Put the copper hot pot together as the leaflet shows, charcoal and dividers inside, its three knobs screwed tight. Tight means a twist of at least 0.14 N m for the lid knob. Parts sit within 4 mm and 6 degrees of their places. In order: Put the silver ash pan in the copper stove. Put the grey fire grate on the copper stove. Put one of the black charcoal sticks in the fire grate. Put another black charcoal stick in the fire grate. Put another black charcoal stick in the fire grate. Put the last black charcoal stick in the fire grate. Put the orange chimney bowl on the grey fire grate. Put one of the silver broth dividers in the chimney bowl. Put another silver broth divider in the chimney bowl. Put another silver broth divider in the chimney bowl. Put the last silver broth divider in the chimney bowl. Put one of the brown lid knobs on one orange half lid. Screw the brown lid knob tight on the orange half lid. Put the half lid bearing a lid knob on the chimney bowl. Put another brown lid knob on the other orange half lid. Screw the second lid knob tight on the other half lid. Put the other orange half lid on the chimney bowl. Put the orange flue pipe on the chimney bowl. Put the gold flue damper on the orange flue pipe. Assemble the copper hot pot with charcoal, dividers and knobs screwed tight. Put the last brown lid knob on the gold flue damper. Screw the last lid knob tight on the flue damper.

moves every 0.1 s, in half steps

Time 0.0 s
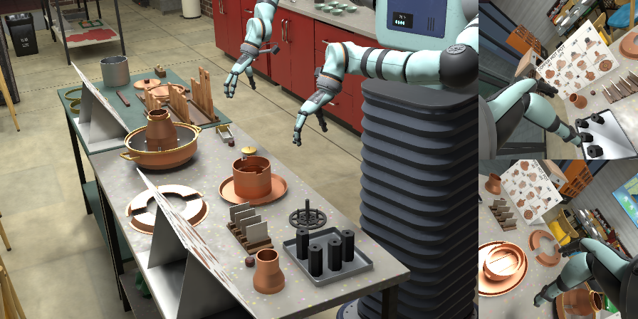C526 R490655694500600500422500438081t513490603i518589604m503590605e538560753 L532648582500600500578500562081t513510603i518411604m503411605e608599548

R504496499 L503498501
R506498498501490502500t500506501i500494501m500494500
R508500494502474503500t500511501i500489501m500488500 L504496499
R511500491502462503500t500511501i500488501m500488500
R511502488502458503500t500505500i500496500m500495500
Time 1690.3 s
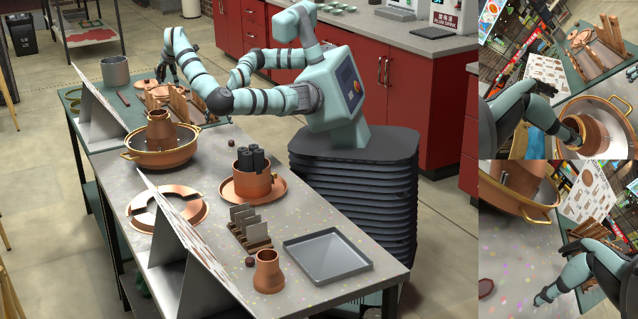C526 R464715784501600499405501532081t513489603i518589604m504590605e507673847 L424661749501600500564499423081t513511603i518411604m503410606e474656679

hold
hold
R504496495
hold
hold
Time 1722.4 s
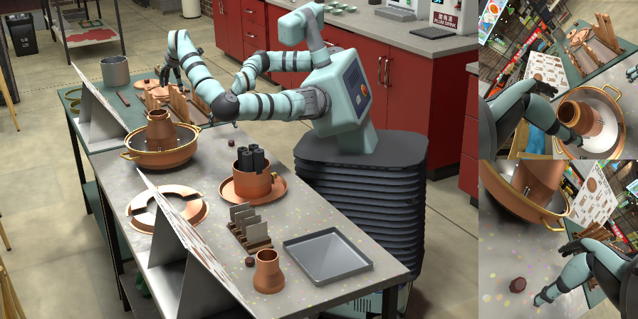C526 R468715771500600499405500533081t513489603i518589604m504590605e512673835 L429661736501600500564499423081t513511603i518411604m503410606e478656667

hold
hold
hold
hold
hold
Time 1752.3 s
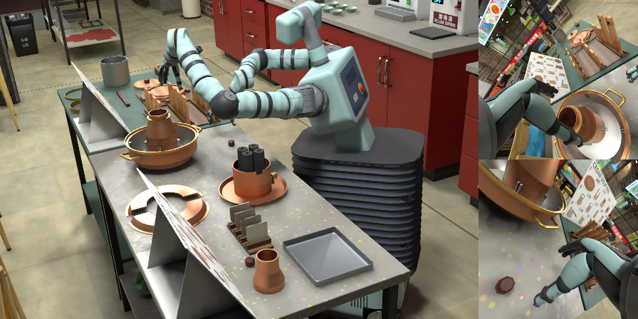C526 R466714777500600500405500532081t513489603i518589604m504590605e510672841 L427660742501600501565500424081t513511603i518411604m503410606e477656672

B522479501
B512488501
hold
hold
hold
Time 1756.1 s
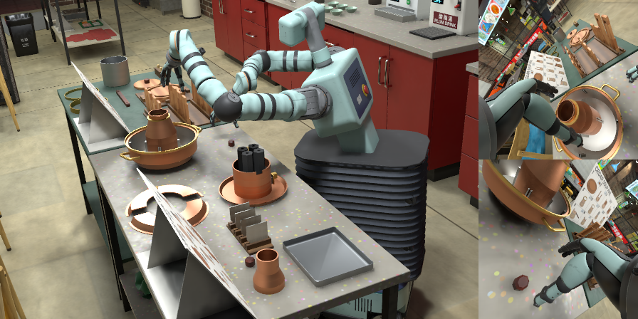C526 R470714769500600500405500532081t513489603i518589604m504590605e512672834 L431660734500600501565500424081t513511603i518411604m503410606e480656665

hold
hold
hold
hold
hold
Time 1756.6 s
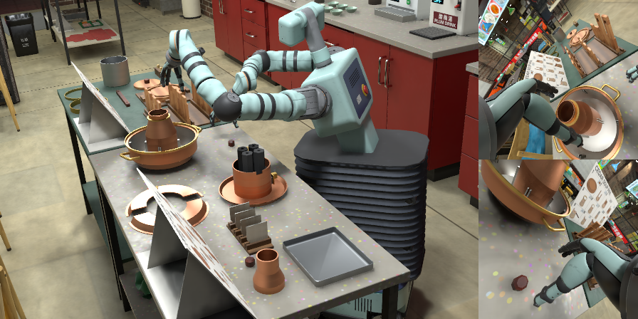C526 R470714769500600500405500532081t513489603i518589604m504590605e512672834 L431660734500600501564500424081t513511603i518411604m503410606e480656666

hold
B505495500
B515486500
B523479501
B525478501
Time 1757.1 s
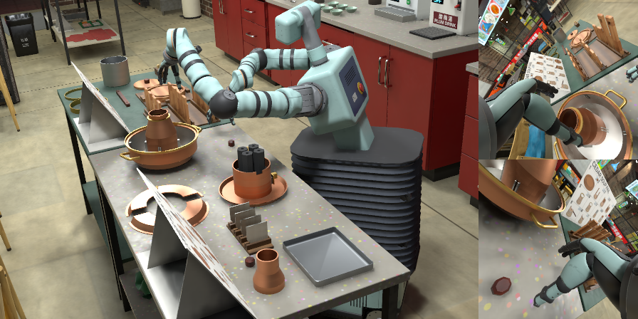C526 R466714778500600500405500532081t513489603i518589604m504590605e509673842 L426660743501600500565500424081t513511603i518411604m503410606e476656673

B518483500
hold
hold
hold
hold
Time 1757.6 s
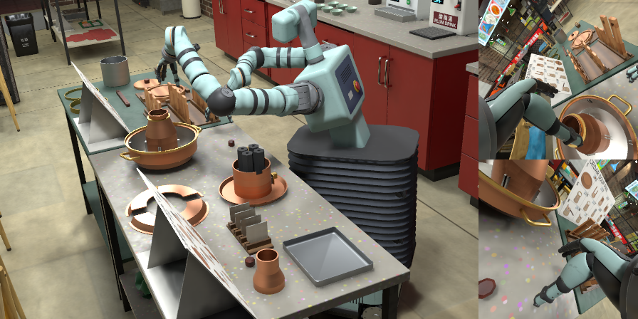C526 R465714781500600500405500532081t513489603i518589604m504590605e506672846 L426660745500600501565501424081t513511603i518411604m503410606e475656678

hold
hold
hold
hold
hold
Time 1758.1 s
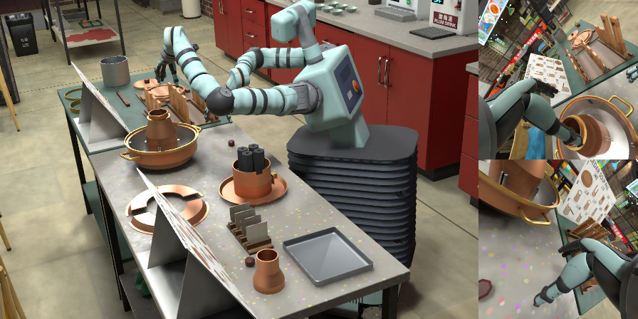C526 R464714782500600500405500532081t513489603i518589604m504590605e506672847 L425660747500600501565500424081t513511603i518411604m503410606e474656678

hold
hold
hold
hold
hold
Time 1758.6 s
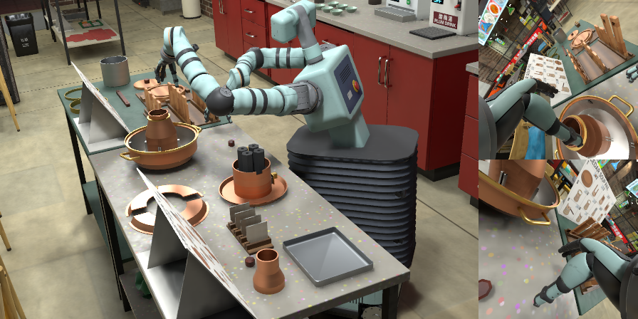C526 R464714782500600500405500532081t513489603i518589604m504590605e506672847 L425660747501600501565500424081t513511603i518411604m503410606e474656678

hold
hold
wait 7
B497502500
B489510499
B480520498
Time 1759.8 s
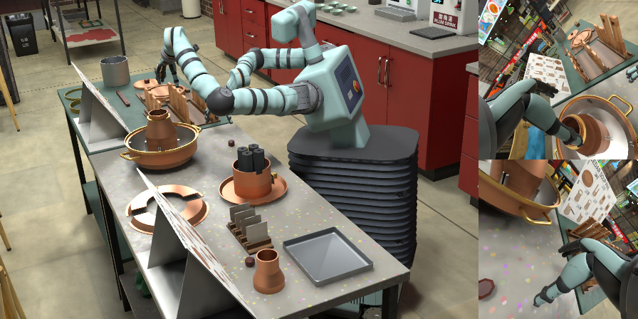C526 R464715781500600499405500532081t513489603i518589604m504590605e508672844 L425661746501600500565500424081t513511603i518411604m503410606e476656676

B475524498
B478520499
B488511499
hold
hold
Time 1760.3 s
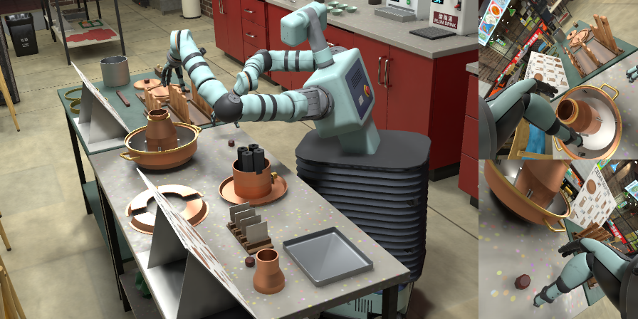C526 R471714768500600501405499533081t513489603i518589604m504590605e513673834 L432660732500600501564501423081t513511603i518411604m503410606e479656666

hold
hold
hold
hold
hold
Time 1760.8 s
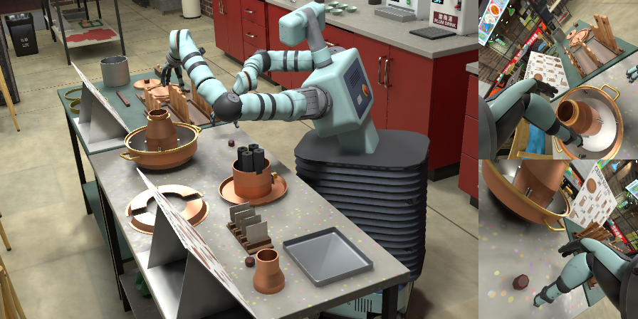C526 R470714769500600500405500533081t513489603i518589604m504590605e513672834 L431660734500600501564500423081t513511603i518411604m503410606e480656666

hold
R503496501 L503496501
hold
B502498500
B510490501
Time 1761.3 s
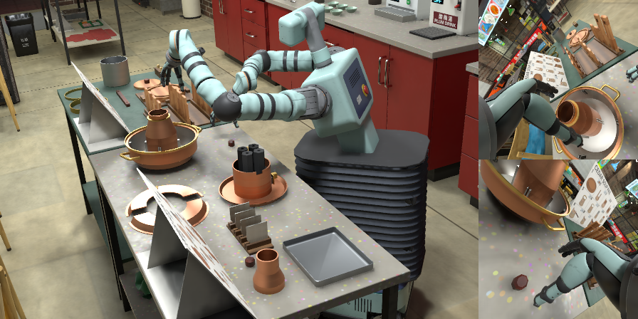C526 R470714769500600500406500533081t513489603i518589604m504590605e513672834 L431660734500600501564500423081t513511603i518411604m503410606e480656666

B520480502
B525475503
B522478502
B512488501
hold
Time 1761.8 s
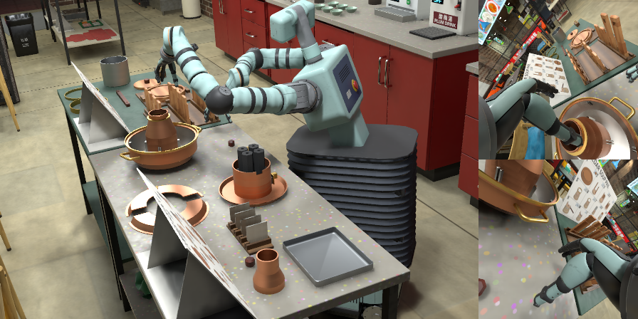C526 R464715784501600499405501532081t513489603i518589604m504590605e506672847 L424661749501600500565499424081t513511603i518411604m503410606e475656678

hold
hold
hold
hold
hold
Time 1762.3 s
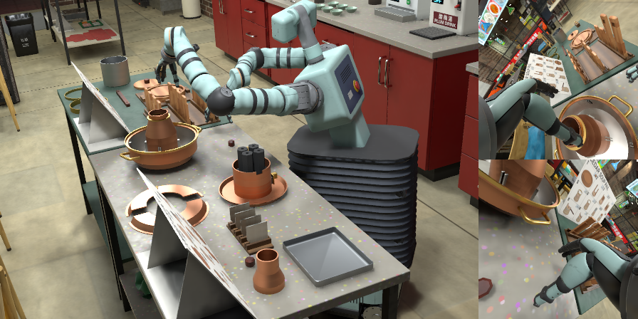C526 R464714782500600500405500532081t513489603i518589604m504590605e507672847 L425660747501600500565500424081t513511603i518411604m503410606e475656679

hold
hold
hold
hold
hold
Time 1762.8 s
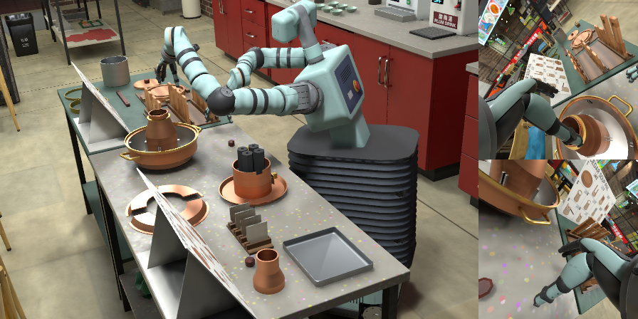C526 R464714782500600500405500532081t513489603i518589604m504590605e507672847 L425660747501600501565500424081t513511603i518411604m503410606e475656678

hold
hold
hold
hold
hold
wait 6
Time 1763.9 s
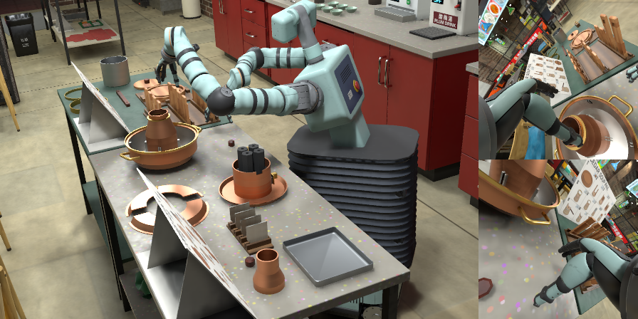C526 R464714782500600500405500532081t513489603i518589604m504590605e507672847 L425660747501600501565500424081t513511603i518411604m503410606e475656678

B498503500
B490511500
B480520499
B476525499
B479521500
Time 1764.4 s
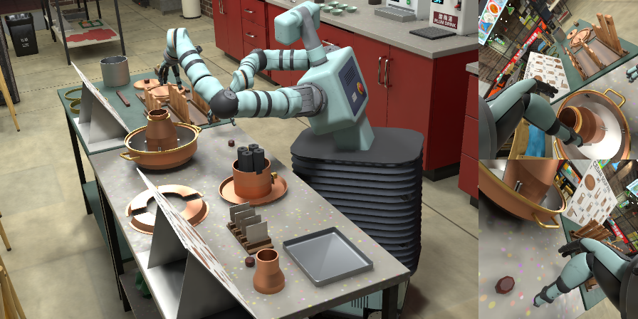C526 R468714772500600500405500532081t513489603i518589604m504590605e510672837 L429660737500600500565500424081t513511603i518411604m503410606e479656668

B488511500
hold
hold
hold
hold
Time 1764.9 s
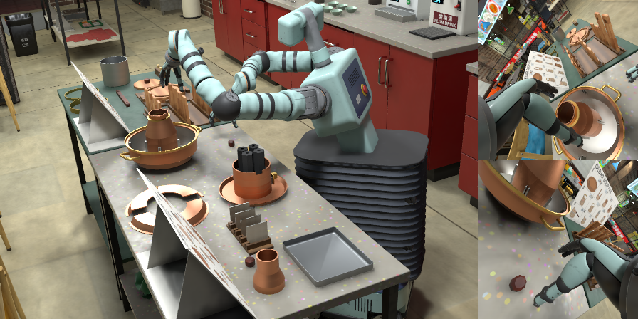C526 R469715770500600499405501532081t513489603i518589604m504590605e512672834 L430661735501600500564499424081t513511603i518411604m503410606e480656666

hold
hold
hold
hold
R503496501 L503496501
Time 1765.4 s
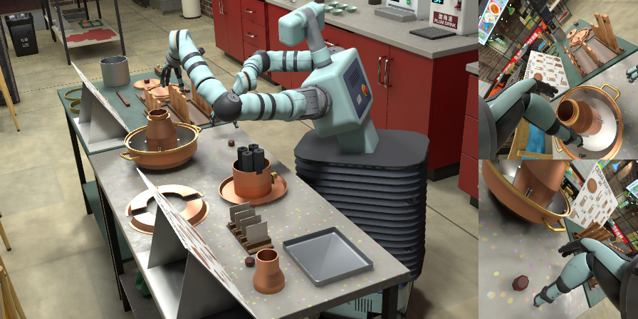C526 R470714769500600500405500532081t513489603i518589604m504590605e512672834 L430660734501600500565500424081t513511603i518411604m503410606e480656665

hold
B502498500
B510490500
B519481500
B525475499
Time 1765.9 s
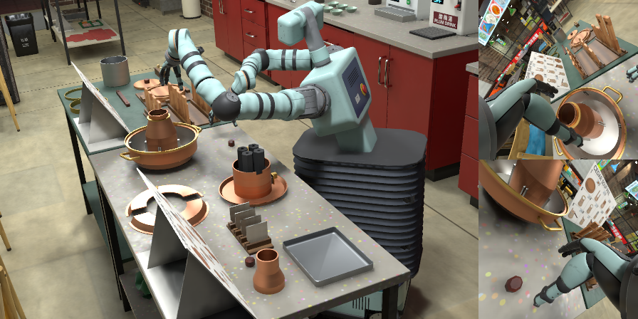C526 R468714773500600500405500532081t513489603i518589604m504590605e510672840 L429660738500600501565501424081t513511603i518411604m503410606e478656671

B524476499
B515485500
hold
hold
hold
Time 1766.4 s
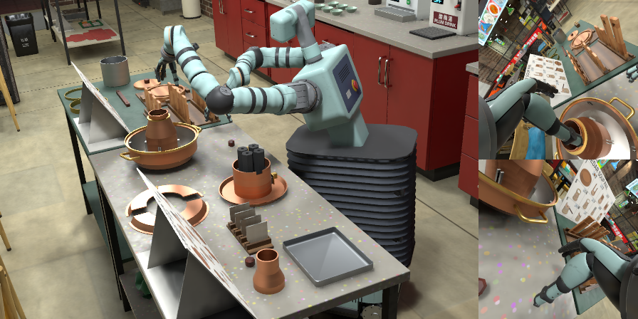C526 R464714783500600500405500532081t513489603i518589604m504590605e506671848 L425660748500600501564500424081t513511603i518411604m503410606e475656679

hold
hold
hold
hold
hold
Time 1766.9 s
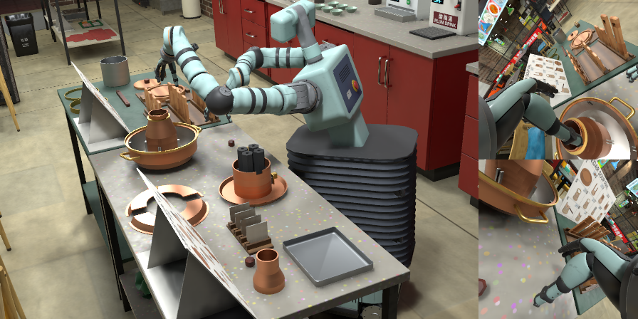C526 R464714784500600500405500532081t513489603i518589604m504590605e506672848 L424660748501600500564500424081t513511603i518411604m503410606e474656680

hold
hold
hold
hold
hold
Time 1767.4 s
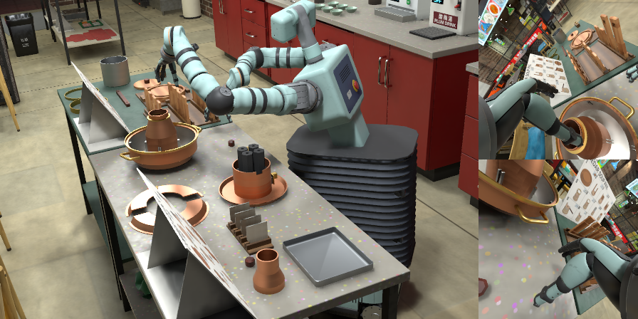C526 R464714783500600500405500532081t513489603i518589604m504590605e506672848 L425660748501600500564500424081t513511603i518411604m503410606e474656680

hold
hold
hold
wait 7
B498501500
B491509500
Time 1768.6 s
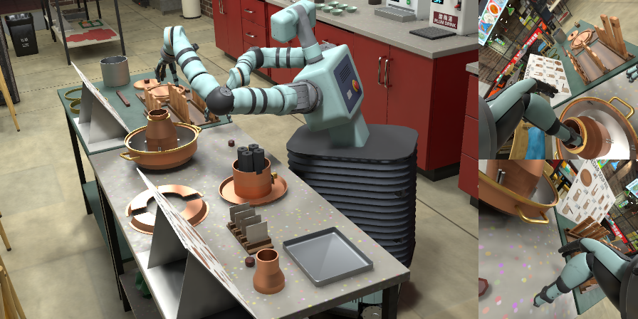C526 R464714783500600500405500532081t513489603i518589604m504590605e507672848 L425660748501600500564500424081t513511603i518411604m503410606e474656679

B481519499
B474524499
B475523500
B484516500
hold
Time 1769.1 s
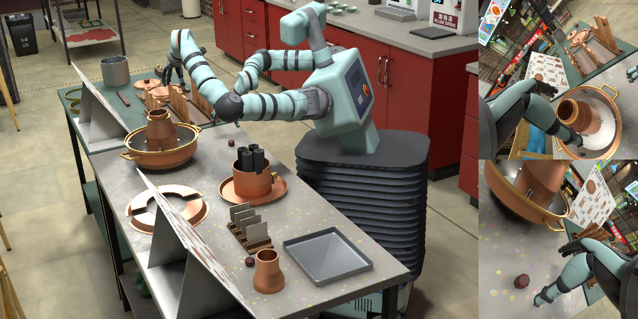C526 R471713767499600501405499532081t513489603i518589604m504590605e513672834 L432659732500600502564501423081t513511603i518411604m503410606e480656665

hold
hold
hold
hold
hold
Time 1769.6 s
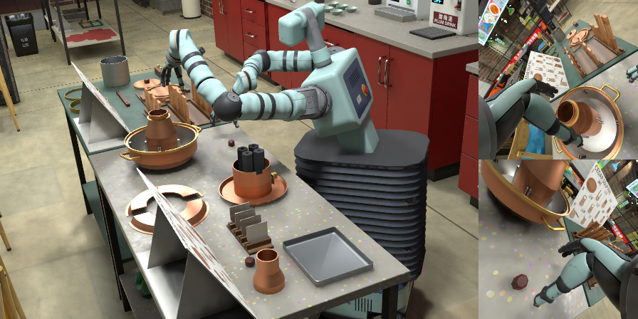C526 R470714769500600500405500532081t513489603i518589604m504590605e513672834 L431660734500600501564500423081t513511603i518411604m503410606e480656665

hold
hold
hold
hold
hold
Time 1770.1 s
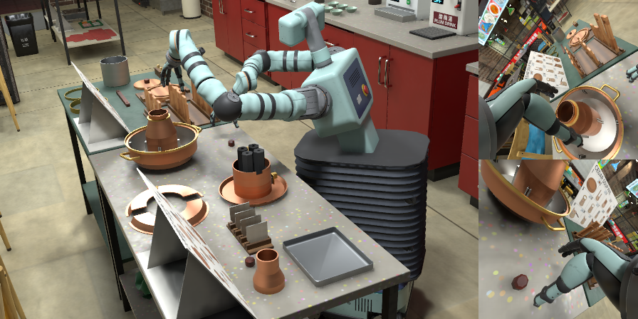C526 R470714769500600500405500533081t513489603i518589604m504590605e513672834 L431660734501600501564500423081t513511603i518411604m503410606e480656665

hold
hold
B505496500
B514487500
B523480500
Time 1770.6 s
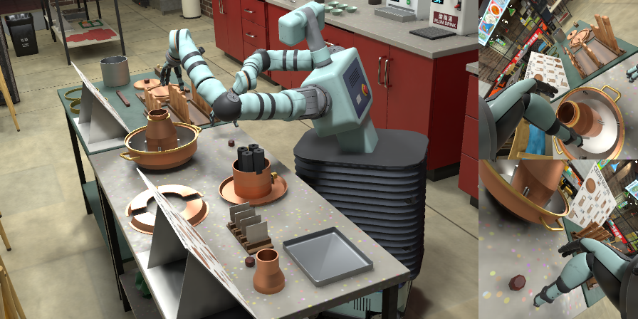C526 R469714771500600501405500532081t513489603i518589604m504590605e511672837 L430660736500600501564501423081t513511603i518411604m503410606e478656669

B526478500
B521482500
B510491500
hold
hold
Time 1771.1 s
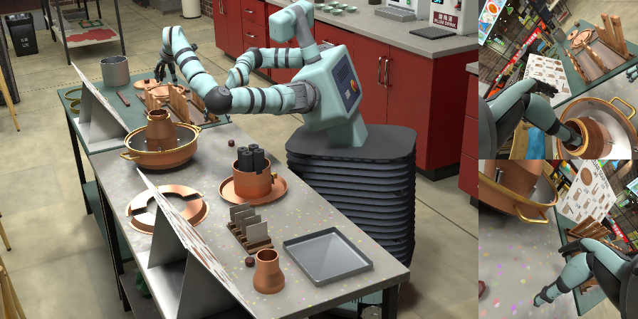C526 R464714783500600500405500532081t513489603i518589604m504590605e506671847 L424660748500600500564500423081t513511603i518411604m503410606e474656678

hold
hold
hold
hold
hold
